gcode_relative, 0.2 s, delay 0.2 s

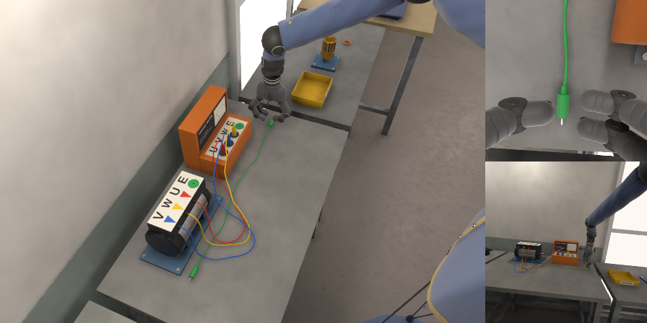R 922 -185 45, 0 0 -100, 92 40 0, 23, tips 0 -23 159, 15 22 160, -15 22 160. Camera 196 654 1099, 47 -44 -76, -70 -71 -2

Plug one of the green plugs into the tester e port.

G91 G1 X0.6 Y-1.1 Z-11.6 A0.0 B0.2 C0.0 S22.7
